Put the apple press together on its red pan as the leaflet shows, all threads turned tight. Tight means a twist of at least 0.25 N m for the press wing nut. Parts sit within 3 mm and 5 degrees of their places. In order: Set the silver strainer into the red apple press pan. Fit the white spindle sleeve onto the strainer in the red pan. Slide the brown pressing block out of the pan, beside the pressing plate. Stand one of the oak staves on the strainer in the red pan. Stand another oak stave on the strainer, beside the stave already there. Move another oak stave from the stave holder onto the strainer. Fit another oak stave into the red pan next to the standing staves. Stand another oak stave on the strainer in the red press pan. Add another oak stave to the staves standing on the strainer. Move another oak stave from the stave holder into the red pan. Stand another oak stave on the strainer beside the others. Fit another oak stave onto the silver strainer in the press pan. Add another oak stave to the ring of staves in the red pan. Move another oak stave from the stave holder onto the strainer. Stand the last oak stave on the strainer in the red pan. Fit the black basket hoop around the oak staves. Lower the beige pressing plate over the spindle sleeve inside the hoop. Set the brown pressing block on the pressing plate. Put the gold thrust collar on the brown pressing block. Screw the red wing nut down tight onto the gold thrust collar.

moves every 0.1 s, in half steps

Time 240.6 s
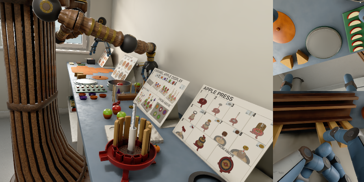C516 R536586651507598519538479590000t500535621i527500679m500527679r518500648e488509541 L420544709500600500572500431195t500610679i610500679m500390679r390500679e325518701

hold
Ri495500500m500495500
hold
Rt500500501i495500500m500495500
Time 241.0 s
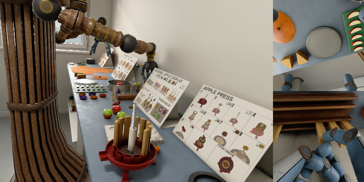C516 R536586651507598520538479590000t500534619i524500679m500524679r518500648e488509542 L420544709500600500572500431195t500610679i610500679m500390679r390500679e325518701

Rt500500502i495500500m500495500
Ri495500500m500495500
Ri495500500m500495500
Ri495501500m500495500
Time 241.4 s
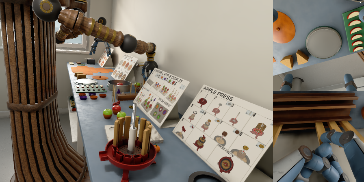C516 R536586651507598520538479590000t500534621i520499679m500521680r518500647e488509542 L420544709500600500572500431195t500610679i610500679m500390679r390500679e326518701

Rt500500499i495502499m501495499
R498498497i495503499m502495499
Ri495504499m504494498
Ri495505499m506493498
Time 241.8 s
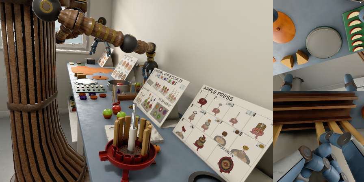C516 R536586651507598520538479590000t500534620i518499680m499519681r518500648e488509541 L420544709500600500572500431195t500610679i610500679m500390679r390500679e326518701

Rt500500501i493506498m507492497
hold
R496492498
R498480497
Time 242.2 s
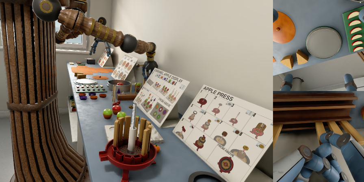C516 R535585651507598520538479590000t500534620i518500681m500520682r518500647e488509541 L420544709500600500572500431195t500610679i610500679m500390679r390500679e326518701

R498456497t500500502i498501498m501494497
R495430496t500499500m501492496
R490410494t500500499i499501498m502491495e515458498
R489398493i496503497m503490494e516450500
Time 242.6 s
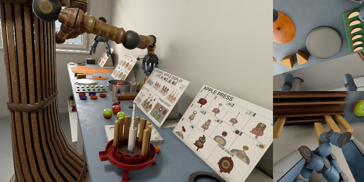C516 R535569650508598520538479590000t500534620i519498681m499517680r518500648e491503539 L420544709500600500572500431195t500610679i610500679m500390679r390500679e325518701

R484398481i493505496m504489494e518454487
R480406461t500500501i489507494m505489494
R474424436
R471446415
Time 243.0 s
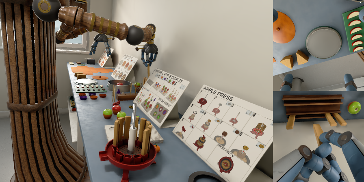C516 R531552643508598520538478590000t500534620i519498680m499515679r518500647e496496529 L420544709500600500572500431195t500610679i610500679m500390679r390500679e326518701

R469466403498500504500t500500502i493504498m503499500e519504414
R467478396i493506498m504498500e516506412
R467484396t500499500i493507499m506497500e510510411
R467486396t500500499i491508496m507493497
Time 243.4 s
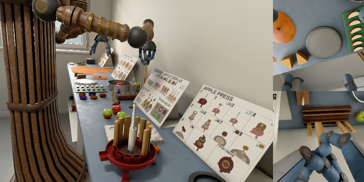C516 R524546619508598520538479590000t500534620i518500682m499519681r518500648e500499507 L420544709500600500572500431195t500610679i610500679m500390679r390500679e325518701

R469484395i489508494m508490495
R470486393i490507495m508488494e496512414
R470488393496500505500e492508412
R472488393e489506414
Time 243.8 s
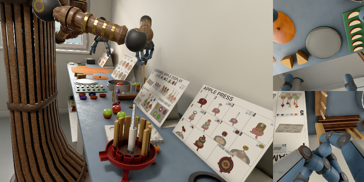C516 R517543596507598519538480590000t500534619i518500681m499519681r518500647e499502485 L420544709501600500572500431195t500610679i610500679m500390679r390500679e325518701

R475488394
R477490393
R479490392e474504408
R479492392e475470401
